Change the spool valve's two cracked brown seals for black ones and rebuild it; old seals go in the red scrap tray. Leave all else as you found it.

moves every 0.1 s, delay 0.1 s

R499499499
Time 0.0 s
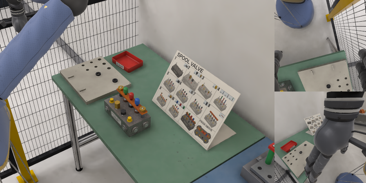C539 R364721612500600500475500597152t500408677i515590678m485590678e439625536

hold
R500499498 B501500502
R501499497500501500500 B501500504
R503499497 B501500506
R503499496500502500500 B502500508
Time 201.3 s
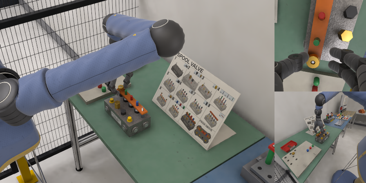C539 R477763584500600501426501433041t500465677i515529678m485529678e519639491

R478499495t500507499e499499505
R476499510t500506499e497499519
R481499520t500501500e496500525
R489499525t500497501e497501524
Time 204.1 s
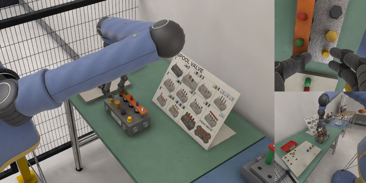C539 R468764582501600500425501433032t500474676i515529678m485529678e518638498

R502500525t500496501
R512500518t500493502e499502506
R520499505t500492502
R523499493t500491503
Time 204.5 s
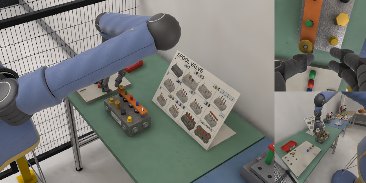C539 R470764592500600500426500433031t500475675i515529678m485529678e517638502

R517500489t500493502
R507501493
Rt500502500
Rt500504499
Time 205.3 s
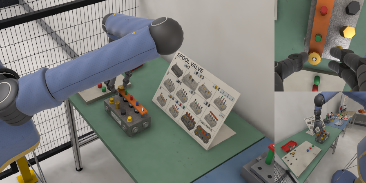C539 R476764587500600500426501433042t500464678i515529678m485529678e519639494

R486499480t500510498e501500489
R478498495t500508498
R475498510t500503499
R482500520t500498500
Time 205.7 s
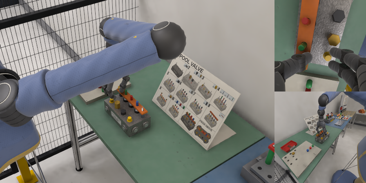C539 R470764581500600500426501433032t500474676i515529678m485529678e518638496

R491500524t500496501
R502499523t500493502
R512499518t500492502e499501506
R520499504t500491502
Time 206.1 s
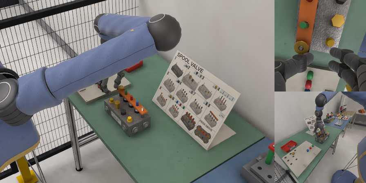C539 R468764591500600500426500433031t500475675i515529678m485529678e517638504

R523499492t500491502
R516500489
R506500494
Rt500503500
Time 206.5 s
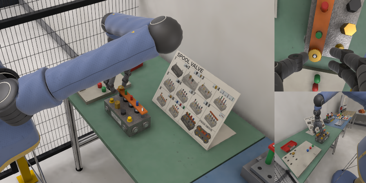C539 R475764589500600500426500433042t500464678i515529678m485529678e518639498

Rt500504499
R499499498t500505499
R502499488t500506499
R503499478t500507499
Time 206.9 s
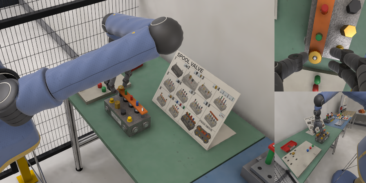C539 R476764589500600500426500433042t500464678i515529678m485529678e519639496

R495499475t500509498
R485499481t500509498e501499489
R478499495t500508498
R476498509
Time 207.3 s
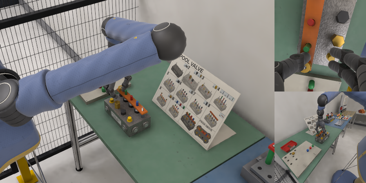C539 R473764580500600501426501433034t500472676i515529678m485529678e519638493

R481499519t500499500
R490499525t500496501
R502499523t500494502
R513499517t500493502e500502506
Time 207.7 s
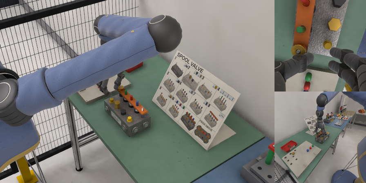C539 R467764588500600500426500433030t500476675i515529678m485529678e517638503

R520499504t500492502e503502491
R523499493t500498502i500496500m500496500e505504481
R521500494t500503500i500498500m500498500e504505485
R516501502500499500500t500509498i500496499m500497499e502504496
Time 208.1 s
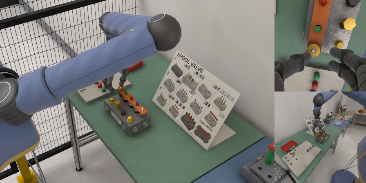C539 R475764591500600500426500433037t500468677i515527678m485527678e518638499

R507500505500489500500t500509498i500497499m500497499
R500498503500478499500t500507498i500496499m500496499
R498498501500473499500t500505499i500496499m500496499
R498499500500474499500t500497501i500499501m500499501
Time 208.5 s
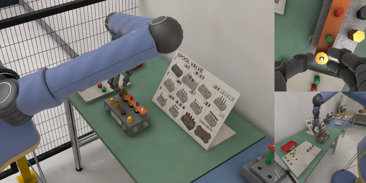C539 R478764592500600500443500418023t500478675i515524677m485524677e518637500

R499500499500484500500e499498500
R499501499t500495502i500501501m500501501
Rt500498501
hold
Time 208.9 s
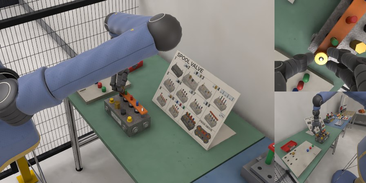C539 R478765592500600500460500409026t500474677i515523678m485523678e517636500

Rt500505500i500496500m500495500
hold
Rt500506500i500495500m500495500
Rt500501500i500496500m500500499
Ri500496500m500500499
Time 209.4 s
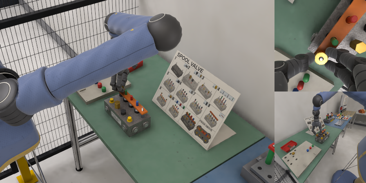C539 R478765592500600500459500409019t500478677i515519678m485521678e517636500

Rt500503499i500499500m500498499
Rt500511496i500495498m500492498
Rt500519493i500489496m500486496
Rt500523490i500485494m500483494
Ri500485494
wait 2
R499498500500516500500
R499498500500533500500
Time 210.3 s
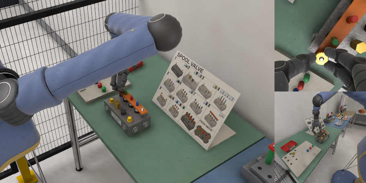C539 R478765592500600500451500413015t500481676i515517677m485519678e517637500

R499499499500540500500e503508498
R499499499500540500500
R499498499500539500500
R499498499500539500500e503508498
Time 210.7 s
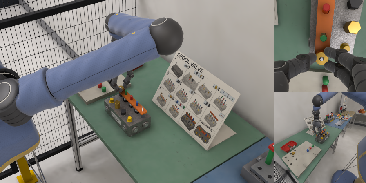C539 R478765592500600500410500455014t500481676i515517677m485519678e519641499

R499498499499540500500
R499498499499540500500
R498499500500541500500e503507498
R498499500500538500500m500482494
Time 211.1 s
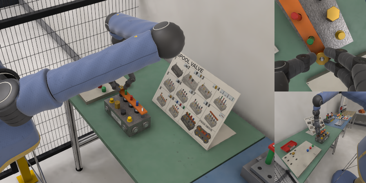C539 R478765591500600500401500513015t500481676i515516677m485520678e520643498

R498499500500524500500
R499499502500510500500t500520491i500489495m500479492
Ri500491496m500480493
hold
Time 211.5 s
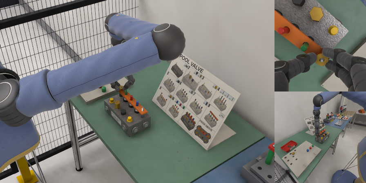C539 R478765590500600500406500534013t500482676i515513677m485522678e520644498

Rt500515494i500494497m500483494
Rt500505498i500498499m500494498
Rt500499500i500501500m500501500
Rt500498500i500502500m500502500
Rt500497500i500503500m500502500
Rt500496500i500504500m500503500
Rt500495500i500505500
Ri500505500
Rt500496501i500505500m500499500
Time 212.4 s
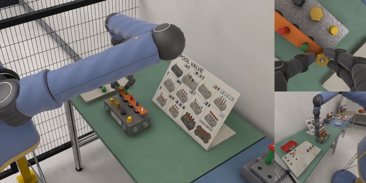C539 R478765590500600499406500534021t500477675i515516676m485527679e520644498

Rt500497501i500505501
R499497503t500495501i500510501m500500499
R499491501t500495501i500509501
R498485501500499500500t500498501i500508501e497490497
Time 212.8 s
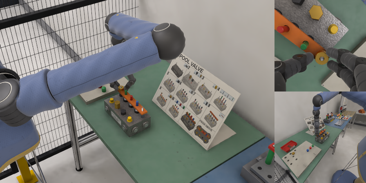C539 R478764591500600500406500534029t500473676i515524677m485526678e520643498

R494482510500496500500i500502501m500500501e489475508
R489483522500493500500t500499500i500500501m500501501e485473521
R484493536500488499500m500501500e486486536
R481506545500485499500e488500547
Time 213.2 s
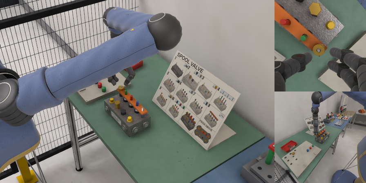C539 R476758597500600500404500527034t500471677i515528678m485527679e514634507

R479513549500484500500e487506552
R480512549500484500500e486507550
R479511548501484500500e484508549
R478511548501484500500e482509548
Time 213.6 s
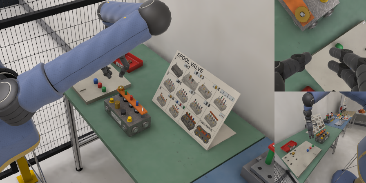C539 R468763619500600499400500503035t500470677i515528678m485528678e507636531

R479511549501483500500e480510547
R479512549501483500500e478510546
R479511549501484499500e476510545
R479511549502484499500e474511544
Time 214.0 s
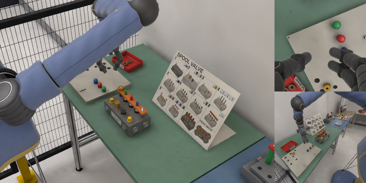C539 R459769640500600499402499478035t500470677i515528678m485528678e496639552

R479512549502484500500e473511542
R480511548501484500500
R481510545501485499500
R483510540501487499500
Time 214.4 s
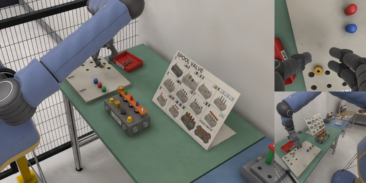C539 R451774661500600499410499456035t500470677i515528678m485528678e483643570

R488507529501490500500
R492503519501493500500
R496500509
hold
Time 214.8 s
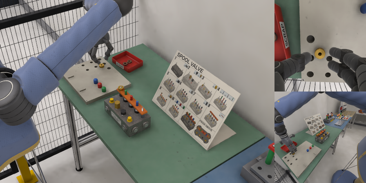C539 R446777673500600499417499444035t500470677i515528678m485528678e476646578

R499499499
hold
R499500500
R499504500
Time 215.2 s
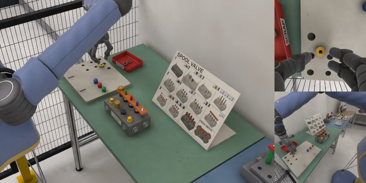C539 R446777673500600500417500444035t500470677i515528678m485528678e476646577

R499510500501500500500
R500516501e500511505
R500520501
R499518500
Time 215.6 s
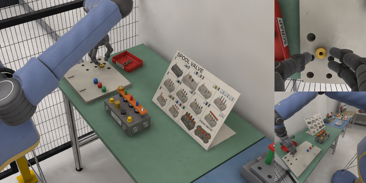C539 R446783673500600500417500444035t500470677i515528678m485528678e477649579

R499511500
R499504500
hold
Rt500505500i500495500m500496500
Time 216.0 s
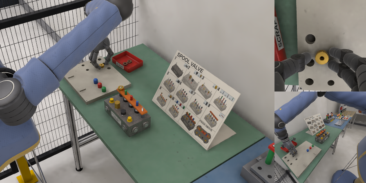C539 R446787673500600500417500444035t500470677i515528678m485528678e477652579

Rt500506500i500495500m500495500
Ri500495500
Rt500506500i500495500m500495500
Rt500506500i500495500m500495500
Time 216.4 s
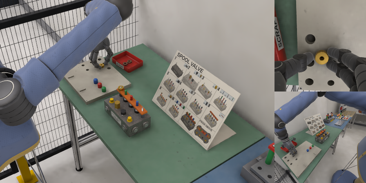C539 R446787673500600500417500444025t500475677i515523678m485523678e477652579

Rt500506500i500495500m500495500
Rt500506500i500495500m500499500
Rt500504498i500497499m500497499
Rt500511495i500492497m500492497
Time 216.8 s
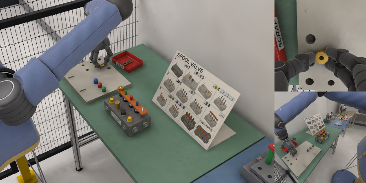C539 R446787673500600501417501444018t500479678i515520679m485521679e477651579

Rt500518492i500487495m500486495
Rt500519491i500485494m500485494
R499496500
R499490500t500518492i500485494
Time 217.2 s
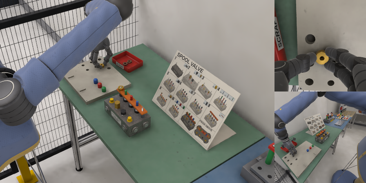C539 R446787673500600500417500444015t500482676i515519678m485519678e477651579

R498482499
R498476499t500517493
R499478499
R499484500
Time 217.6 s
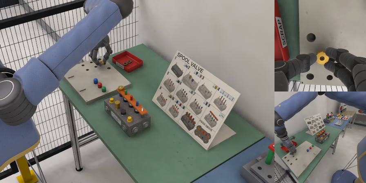C539 R446779673500600501417500444015t500482676i515519678m485519678e477646577

R499492501
hold
hold
R498498499
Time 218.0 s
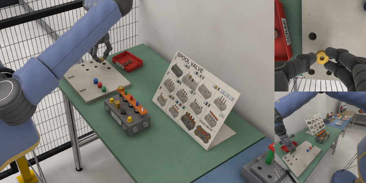C539 R446777673500600501417500444015t500482676i515519678m485519678e477646577

R499498498
R502496493500499500500
R506494486499498500500
R512491474500497500500e514488481
